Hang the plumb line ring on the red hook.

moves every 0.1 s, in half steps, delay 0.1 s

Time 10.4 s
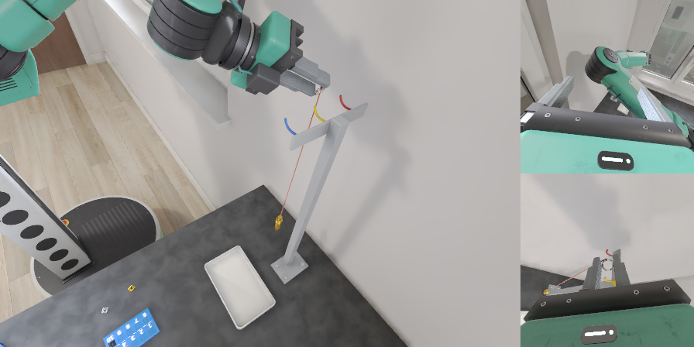C549 R529557347587546517549422462020e451513423 L413499442586522454451505413110e356545538

R496496499
R494496500
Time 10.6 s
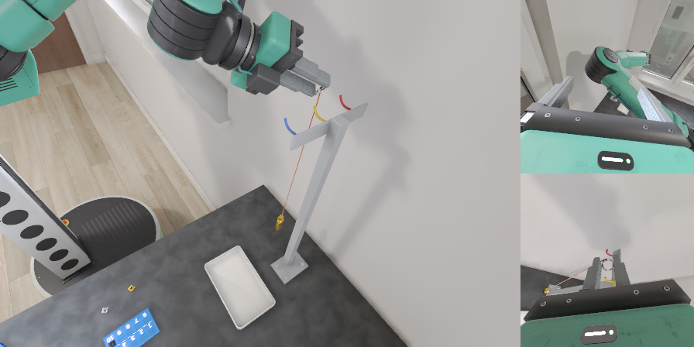C549 R529557346587546517549422462020e451513423 L413499442586522454451505413110e356545538

hold
hold
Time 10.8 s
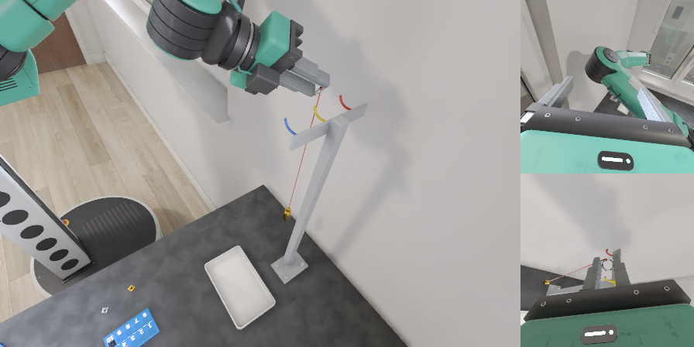C549 R529557346587546517549422462020e451513423 L413499442586522454451505413110e356545538

hold
hold
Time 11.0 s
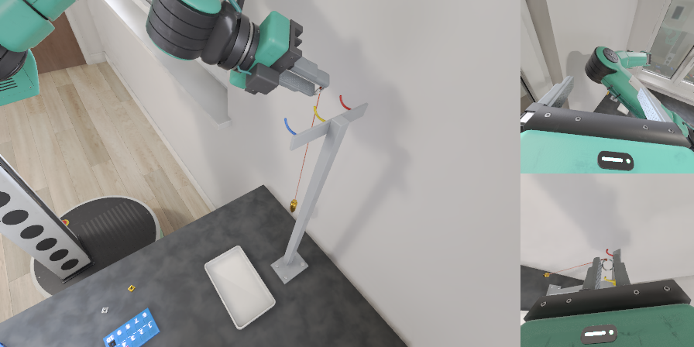C549 R529557346587546517549422462020e451513423 L413499442586522454451505413110e356545538

hold
hold
